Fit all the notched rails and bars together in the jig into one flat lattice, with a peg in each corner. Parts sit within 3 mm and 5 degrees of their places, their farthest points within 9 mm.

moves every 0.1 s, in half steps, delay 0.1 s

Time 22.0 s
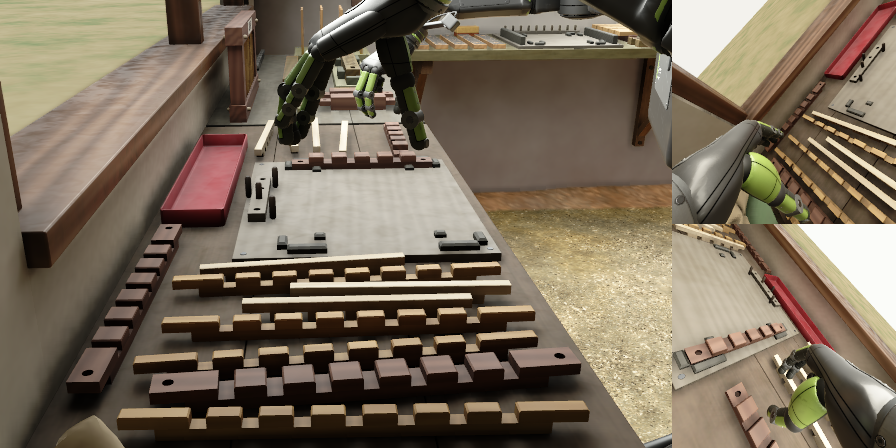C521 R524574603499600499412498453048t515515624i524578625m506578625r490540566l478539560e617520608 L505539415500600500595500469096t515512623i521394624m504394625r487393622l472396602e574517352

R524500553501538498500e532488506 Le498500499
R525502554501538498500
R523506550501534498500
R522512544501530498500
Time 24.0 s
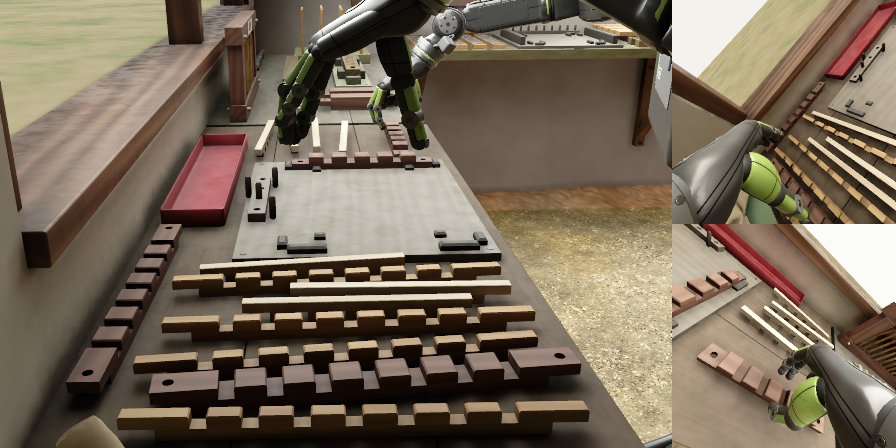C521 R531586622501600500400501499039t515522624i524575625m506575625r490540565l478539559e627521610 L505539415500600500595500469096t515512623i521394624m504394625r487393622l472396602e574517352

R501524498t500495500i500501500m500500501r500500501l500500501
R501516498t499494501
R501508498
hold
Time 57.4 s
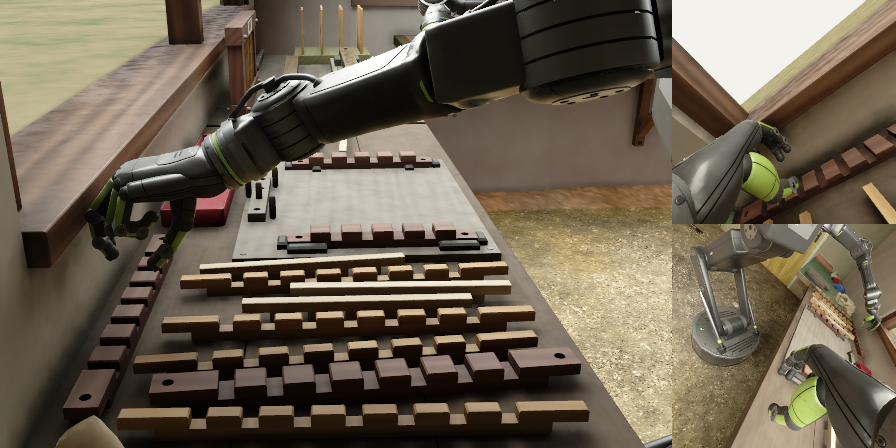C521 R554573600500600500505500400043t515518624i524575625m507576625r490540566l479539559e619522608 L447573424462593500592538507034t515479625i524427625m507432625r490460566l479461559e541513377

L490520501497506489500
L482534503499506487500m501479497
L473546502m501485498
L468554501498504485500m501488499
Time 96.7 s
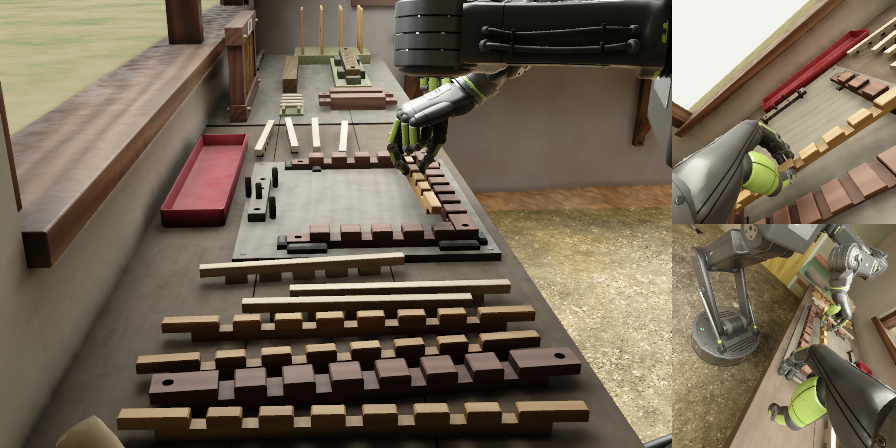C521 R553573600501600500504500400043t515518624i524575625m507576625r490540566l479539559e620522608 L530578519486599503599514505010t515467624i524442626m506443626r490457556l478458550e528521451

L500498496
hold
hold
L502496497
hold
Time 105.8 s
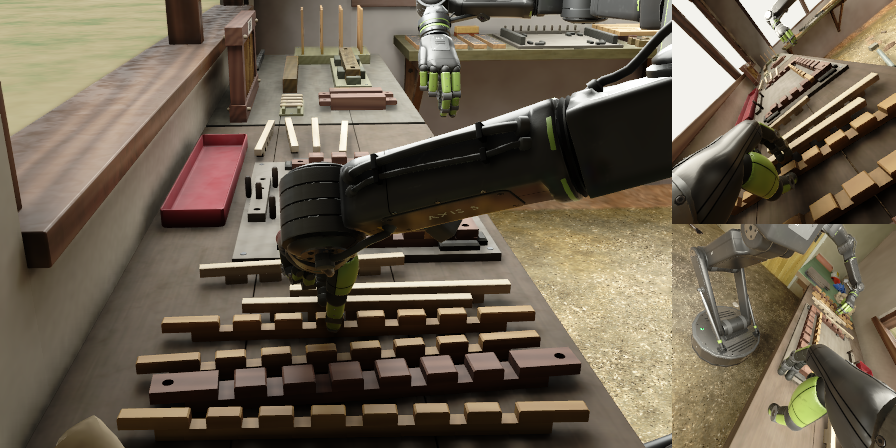C521 R553573600501600500504500400043t515518624i524575625m507576625r490540566l479539559e620522608 L499588421499597526505526404023t515472624i524435625m506434625r490460566l479461560e561521359

L503508499
hold
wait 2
Lt500495500i500504500m500505500
hold
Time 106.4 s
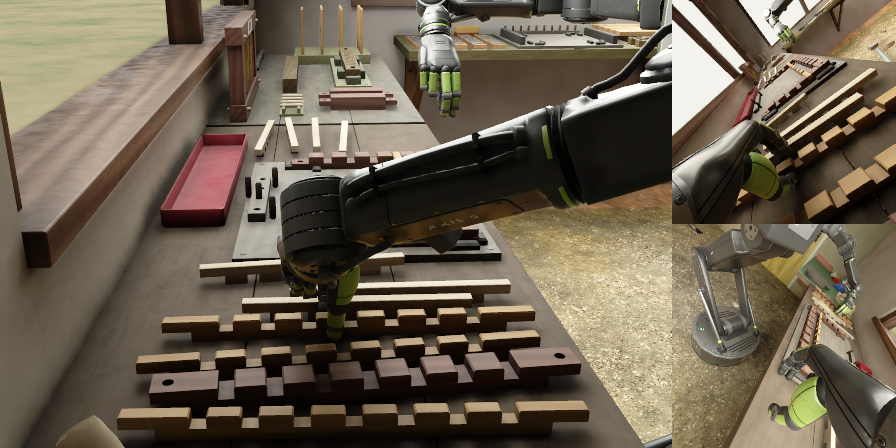C521 R553573600501600500505500400043t515518624i524575625m507576625r490540566l479539559e620522608 L499590421499597526505526404023t515472624i524435625m506434625r490460566l479461560e561521359

Lt500495500i500505500m500505500
Lt500495500i500505500m500505500
Li500505500m500505500
Lt500499500i500501500m500501500
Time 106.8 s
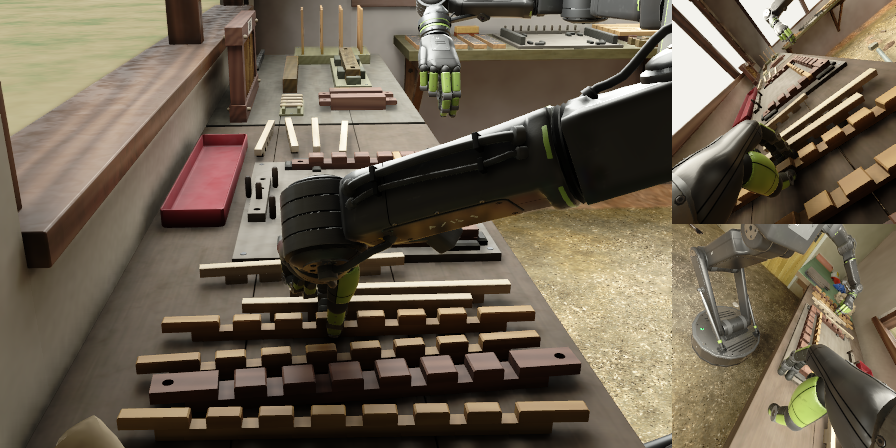C521 R553573600501600500504500400043t515518624i524575625m507576625r490540566l479539559e620522608 L499590421499597526505526404013t515467625i524440625m506440626r490460566l479461560e561521359

Lt501494498i499502499m500502498r500500499l500500499
Lt501489496i499504498m500504497r500500497l500500497
Lt502486495i499506498m500506497l501500497
Lr500500497
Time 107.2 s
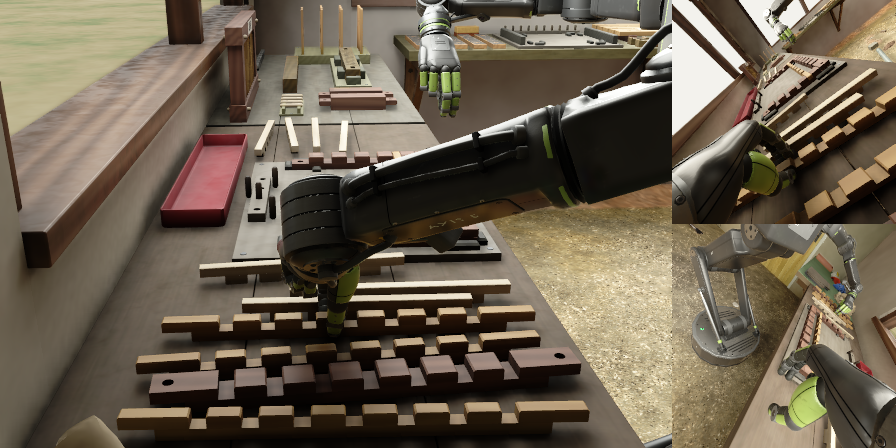C521 R553573600501600500504500400043t515518624i524575625m507576625r490540566l479539559e620522608 L499590421499597526505526404011t515466624i523441625m506441625r490460565l479461559e561521359

L500492500i499506498r500500497l501499497
L500480500501500498500
L500460500500500496500r500500497
L500442500500500496500t501488496r500500497l500500498
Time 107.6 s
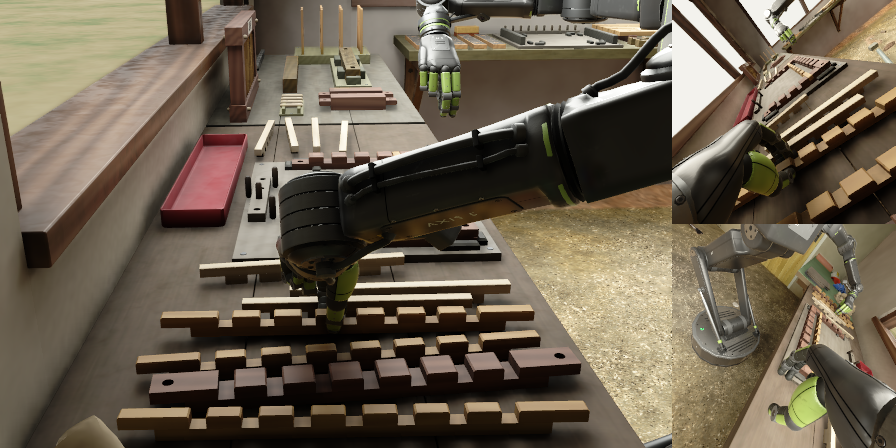C521 R553573600501600500505500400043t515518624i524575625m507576625r490540566l479539559e620522608 L499588421500596526505526404010t515466624i524441625m506441625r491460561l479460555e561521359

L503430511499494497500
L509428531501486498500r499499498l500500498
L513446551501478498500
L519472568500470500500
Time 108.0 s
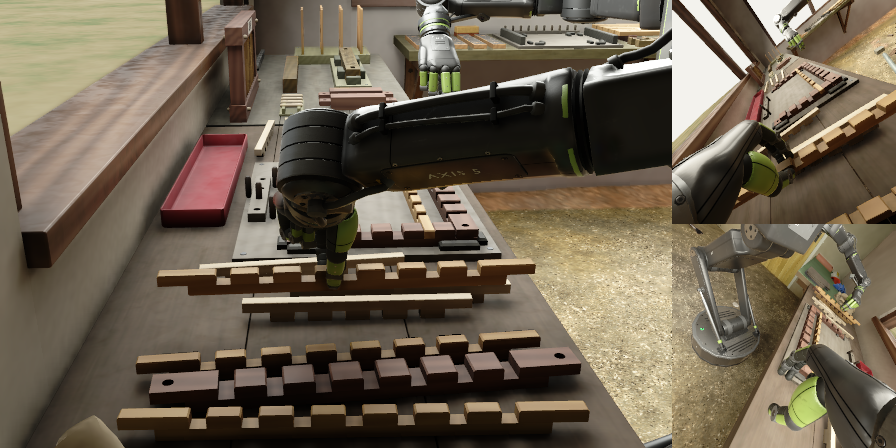C521 R553573600501600500505500400043t515518624i524575625m507576625r490540566l479539559e620522608 L499575424501596526510526404010t515466624i524441625m506441625r490460558l479460553e564519357

L521490577500464500500r500499499l500499499
L521496579500462500500
Re499500502 L520496574502464501500e492490505
L520496567502470501500r500499499l500499499
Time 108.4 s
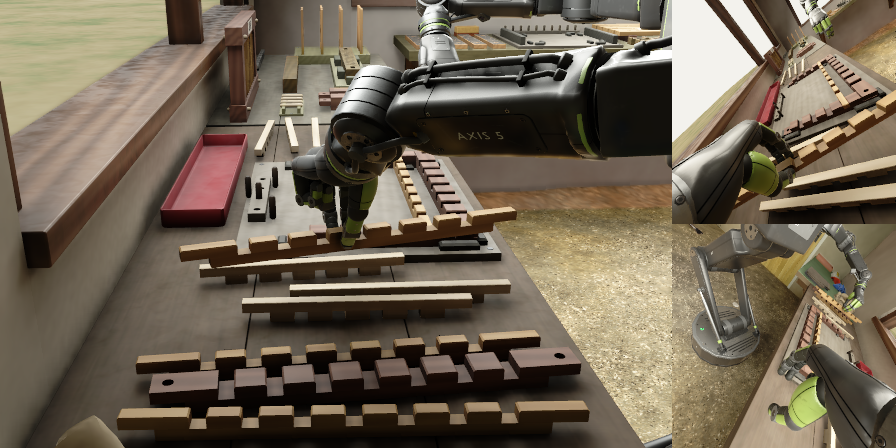C521 R553573600501600500504500400043t515518624i524575625m507576625r490540566l479539559e620522608 L503572439495597524534525409010t515466624i524441625m506441625r490459557l478459552e566519356

L517496560502474501500
L517498556501474498500
L517498556501474498500
L517498556500474500500
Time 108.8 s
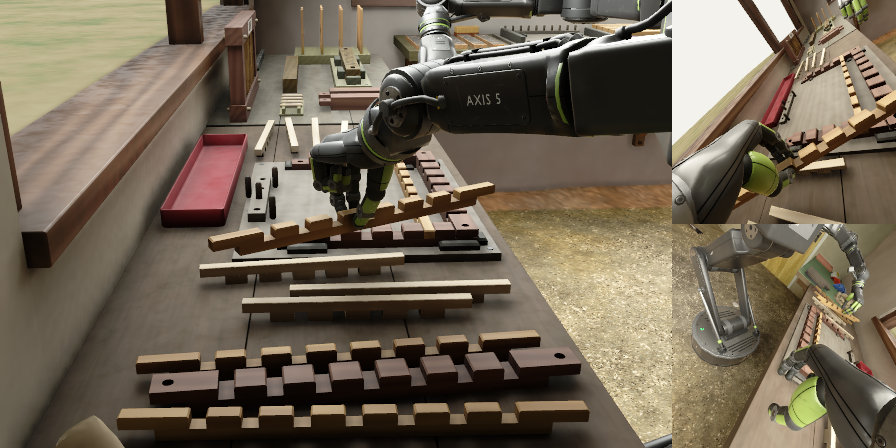C521 R553573600501600500504500400043t515518624i524575625m507576625r490540566l479539559e620522608 L506572453490597523552525418010t515466624i524441625m506441625r490458556l478458551e561516358

L516498562500470500500
L518498570500466500500
L518498577500464500500
L518496580502462501500e418504590
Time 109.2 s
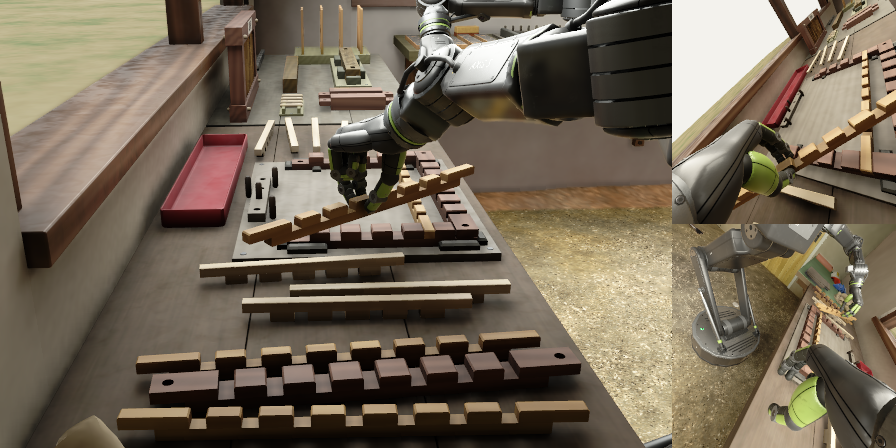C521 R553573600501600500505500400043t515518624i524575625m507576625r490540566l479539559e620522608 L509572466486597520568524431010t515466624i524441625m506441625r490458556l478458551e550516367

L517496582502460501500e416502612
L518496580502462501500e423502627
L518496580500462500500
L519496578500462500500
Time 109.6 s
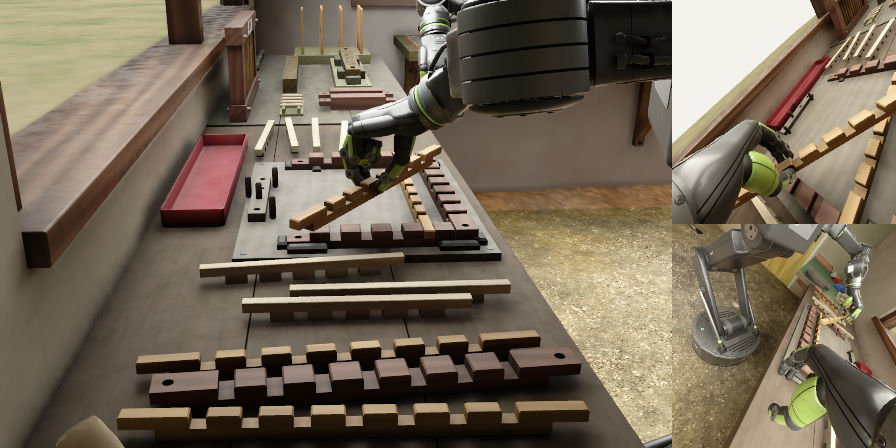C521 R553573600501600500504500400043t515518624i524575625m507576625r490540566l479539559e620522608 L513572484481597516584525452010t515466624i524441625m506441625r490458556l478458551e533517389

L521500579500462500500
L521498579501462503500e476510648
L521500577499464502500
L518500573499466502500
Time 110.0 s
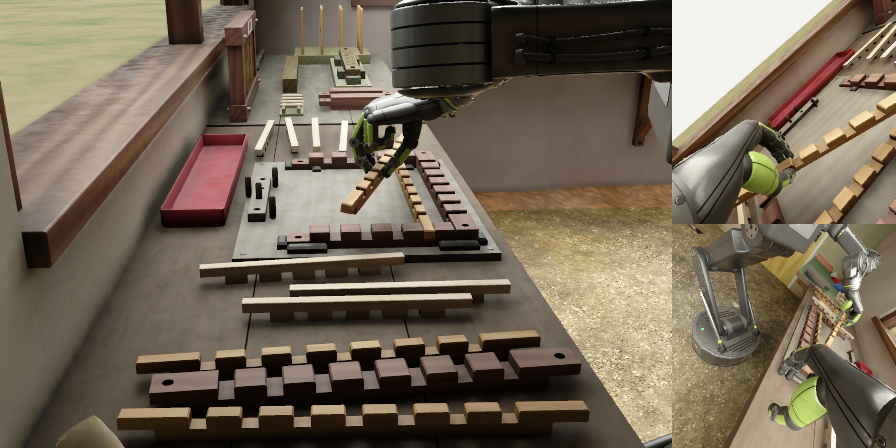C521 R553573600501600500504500400043t515518624i524575625m507576625r490540566l479539559e620522608 L516572501477597510594524478010t515465624i524441625m506441625r490458556l478458551e524520420

L518506566502468501500
L516516557502472501500e519524597
L510522537500482500500e516516564
L506524518500490500500
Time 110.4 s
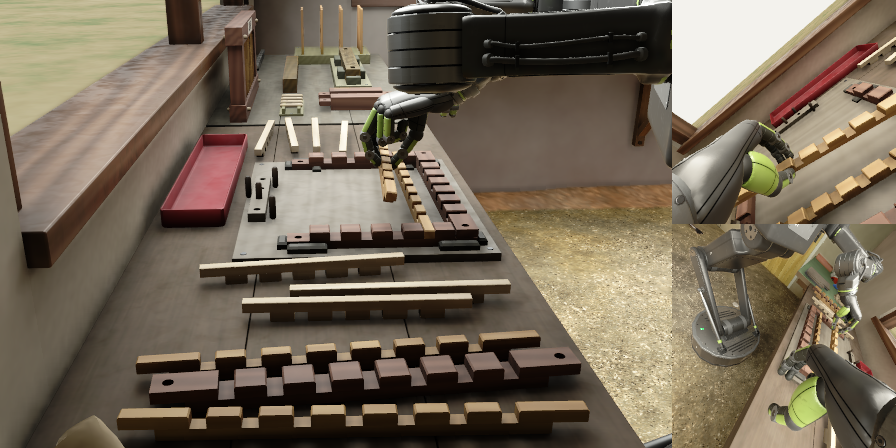C521 R553573600501600500504500400043t515518624i524575625m507576625r490540566l479539559e620522608 L520575516476597504597524501010t515465624i524441625m506441625r490458556l478458551e526524444

L502518504
hold
hold
hold
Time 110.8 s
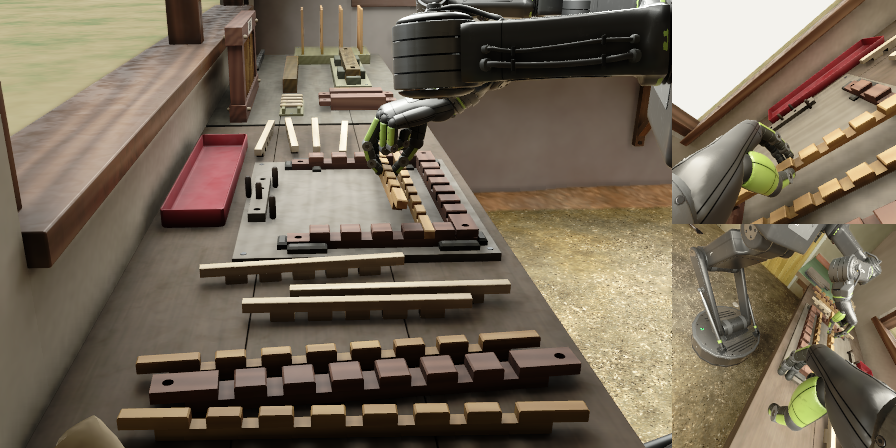C521 R553573600501600500505500400043t515518624i524575625m507576625r490540566l479539559e620522608 L520579519476597502597524505010t515465624i524441625m506441625r490458556l478458551e527527449

hold
hold
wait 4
L500498496
hold
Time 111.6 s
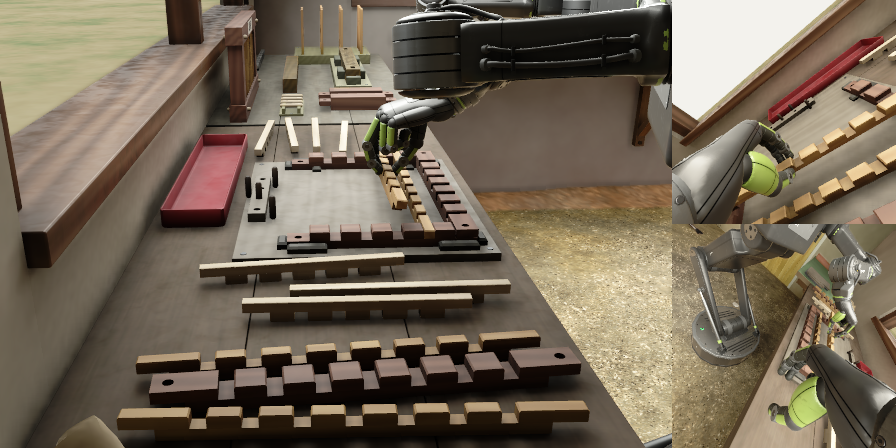C521 R553573600501600500504500400043t515518624i524575625m507576625r490540566l479539559e620522608 L520579519476597503597524505010t515465624i524441625m506441625r490458556l478458551e527527449

hold
hold
L499500497503500492500
L497502498505500484500
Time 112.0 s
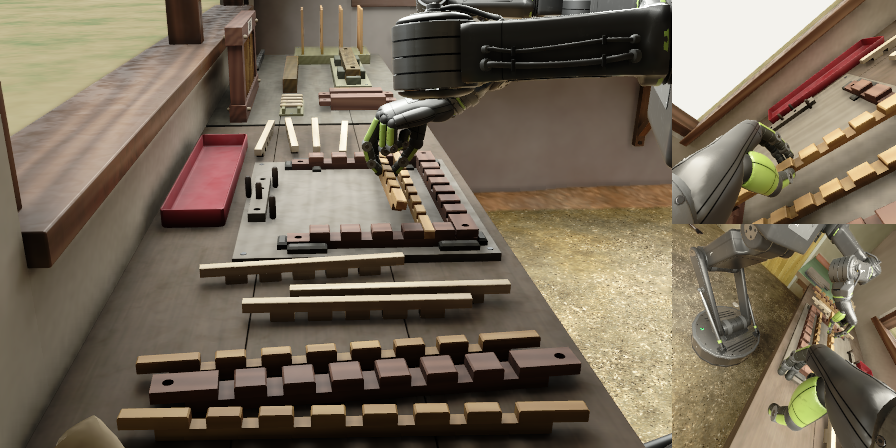C521 R553573600501600500504500400043t515518624i524575625m507576625r490540566l479539559e620522608 L520579518476597503597524505010t515465624i524441625m506441625r490458556l478458551e527527448

L495502497507502481500
L497502498506502483500
L499504497
L501504498
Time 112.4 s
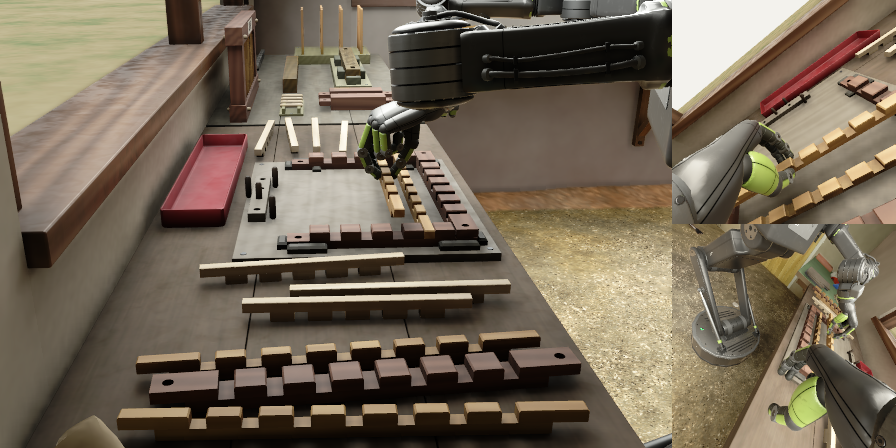C521 R553573600501600500504500400043t515518624i524575625m507576625r490540566l479539559e620522608 L519580519489599507599511505010t515465624i524441625m506441625r490458556l478458551e526528444

L501502498500500500500
hold
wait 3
L500500496
L500502496501500498500
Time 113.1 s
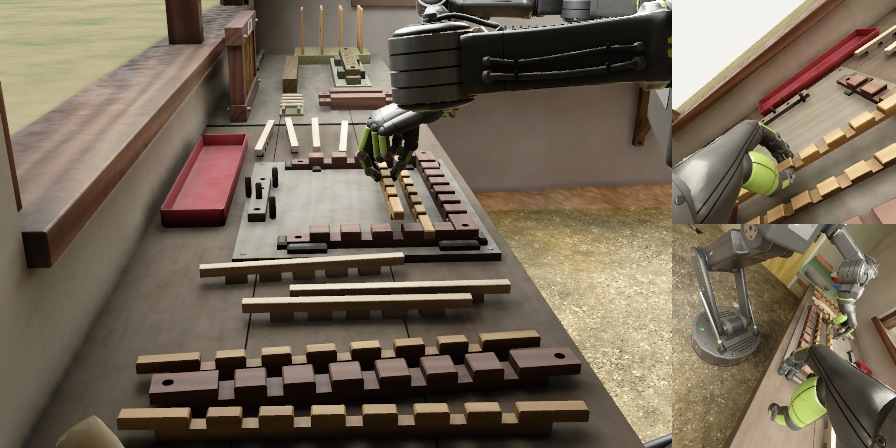C521 R553573600501600500504500400043t515518624i524575625m507576625r490540566l479539559e620522608 L519581519489599507599511505010t515465624i524441625m506441625r490458556l478458551e526529444

L502508497
L501512498
L501516498
L501516498
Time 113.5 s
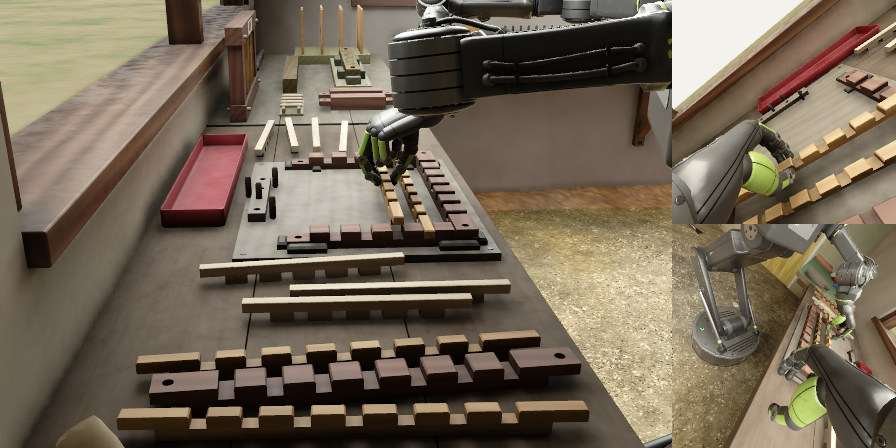C521 R553573600501600500504500400043t515518624i524575625m507576625r490540566l479539559e620522608 L519583518490599507599510505010t515465624i524441625m506441625r490458556l478458551e526530443

hold
hold
hold
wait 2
L502506501t502481493i498510496m499509496l500500501
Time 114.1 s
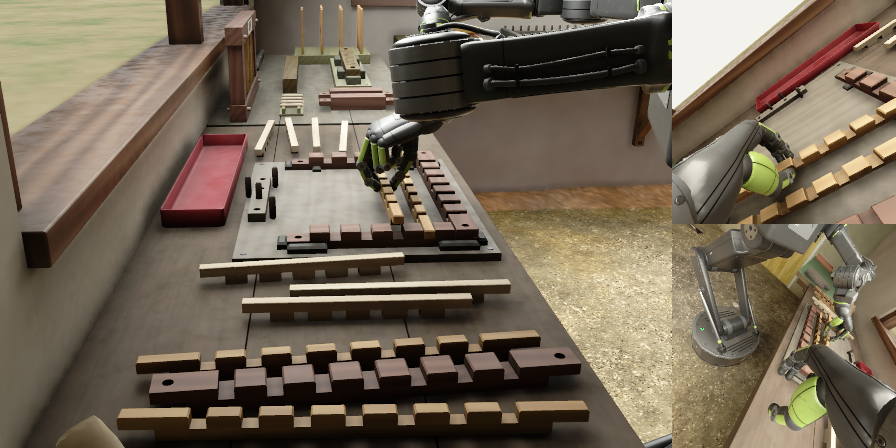C521 R553573600501600500505500400043t515518624i524575625m507576625r490540566l479539559e620522608 L519585519490599507599510505009t515465624i524441625m506441625r490458556l478458551e526531443

L502512504t503472489i497515494m499514494r500499500
L503518502t504472488
L503518502i498515494l501500500
L503520499m499514493e503506507
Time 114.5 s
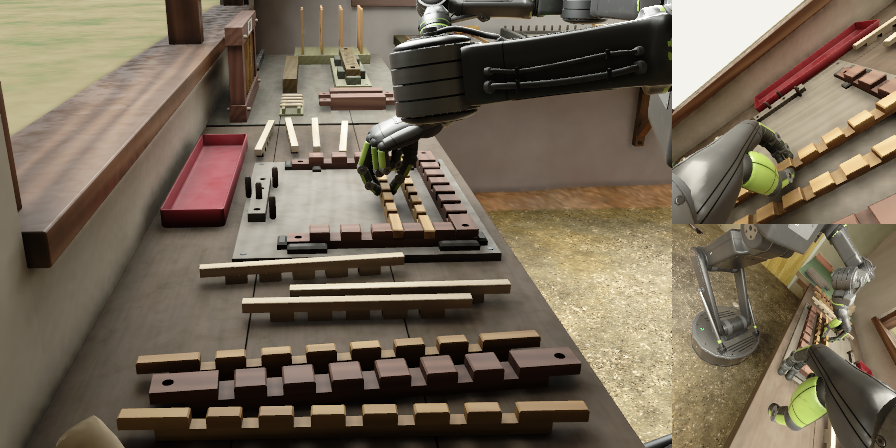C521 R553573600501600500505500400043t515518624i524575625m507576625r490540566l479539559e620522608 L519587519490599507599510505008t514464624i523442625m506441625r490457556l478458552e527533444

L501526498e502506504
L501524498
hold
hold
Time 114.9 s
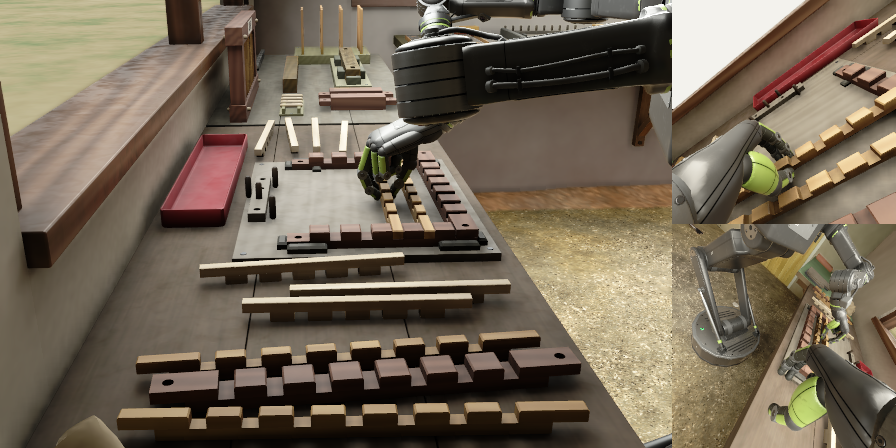C521 R553573600501600500505500400043t515518624i524575625m507576625r490540566l479539559e619522608 L519588519489599508599510505008t514464624i524442625m505442625r490457556l478458551e527533444

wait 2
L502506497500500500500t502486495i499508497m500507497
L502498497t501500500i500501500m500501500
L501498498t500502500i500498500m500498500
L503498499t500503500i500497500m500497500
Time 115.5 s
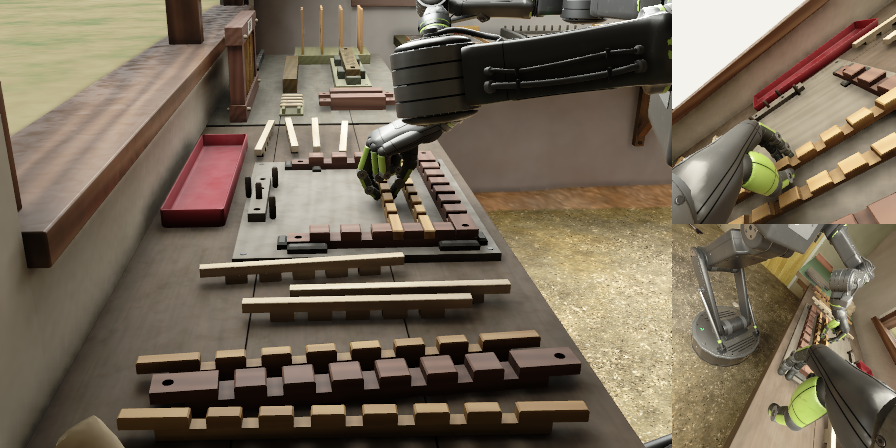C521 R553573600501600500505500400043t515518624i524575625m507576625r490540566l479539559e619522608 L519588519489599508599510505011t514466624i524441625m505441625r490457556l478458551e527533444

hold
L502492497
L502470497t500501500r500500501l500500501
L499450502r500501502
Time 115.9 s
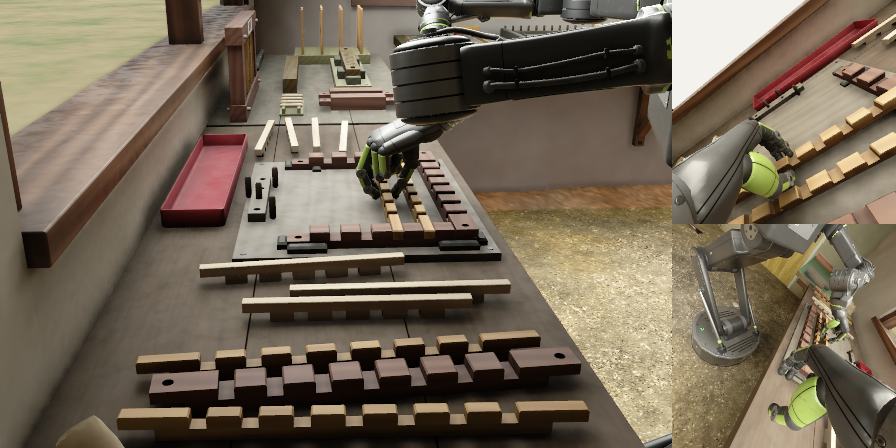C521 R553573600501600500504500400043t515518624i524575625m507576625r490540566l479539559e620522608 L520587519489599508599510505015t514468624i524438625m505438625r490457556l478458551e527533444

L493458522497500493500i499499500m500499500l500501501
L490476543492500486500t501501500m501499500r500503504l501502503
L487486555492500483500r500502507l500501503
L486488557492500486500l501503504e519486559
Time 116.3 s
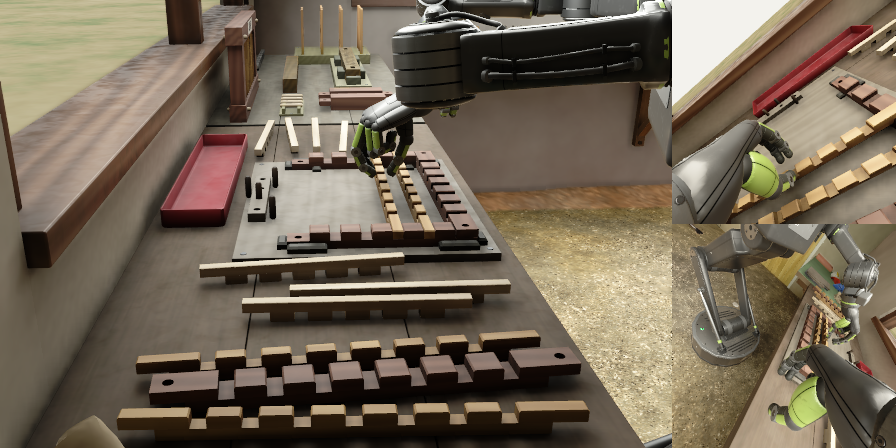C521 R553573600501600500504500400043t515518624i524575625m507576625r490540566l479539559e620522608 L518580526496600504600504505017t515469624i523437625m506437625r490460560l479460554e527529448

L484492563495500492500l500501505e525486563
L481496564r500500502e529494563
L488500542l500500502e521500542
L496506514l500500501
